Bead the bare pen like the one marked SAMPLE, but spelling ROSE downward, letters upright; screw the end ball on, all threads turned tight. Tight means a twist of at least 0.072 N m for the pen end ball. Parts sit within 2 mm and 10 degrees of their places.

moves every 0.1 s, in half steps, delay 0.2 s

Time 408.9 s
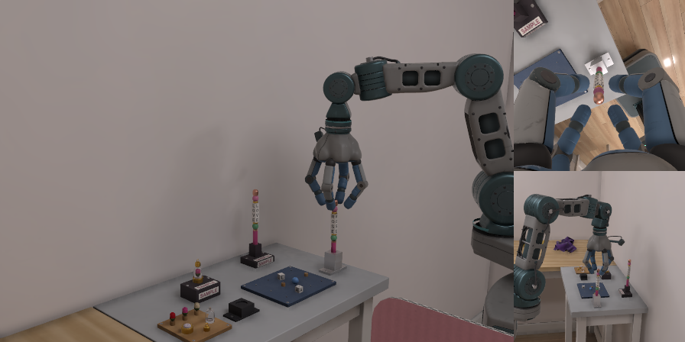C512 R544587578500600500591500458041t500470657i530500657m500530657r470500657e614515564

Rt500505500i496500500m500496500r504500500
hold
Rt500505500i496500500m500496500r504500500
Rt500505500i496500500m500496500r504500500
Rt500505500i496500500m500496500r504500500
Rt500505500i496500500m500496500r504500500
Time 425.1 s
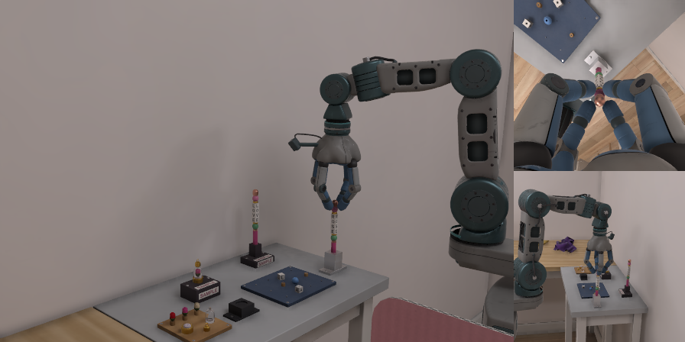C512 R543588577500600501563499578020t500480657i520500657m500520658r480500658e609512549

R500500500500388500500
R500500500500388500500
R501500502500388500500
R500498500500386500500
R500500500499386498500
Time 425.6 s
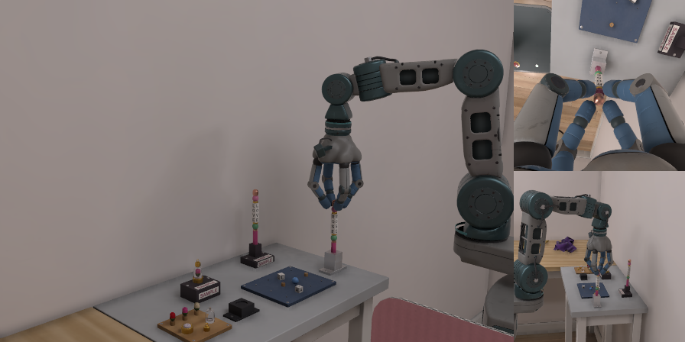C512 R544588578500600501465499594020t500480657i520500657m500520658r480500658e611512554

R500500500499388498500
R500500500500388500500
R500500500500386500500
R500500500500386500500
R500500500499388498500
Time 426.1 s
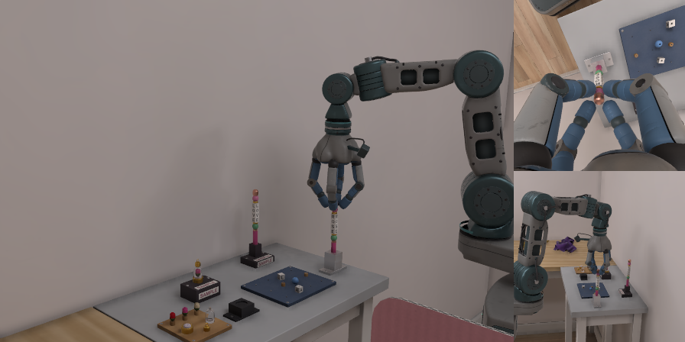C512 R544588578500600500402500518020t500480657i520500657m500520658r480500658e612513558

R500498500500388500500
R500500500500388500500
R500500500500388500500
R500500500500386500500
R502500499500386500500
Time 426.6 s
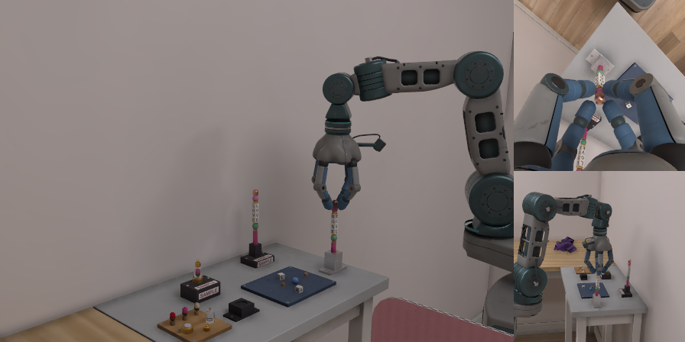C512 R543588578500600500434500425020t500480657i520500657m500520658r480500658e613513560

R502500499500388500500
R500500500500388500500
R500500500500388500500
R500498500500386500500
R500498500500390500500
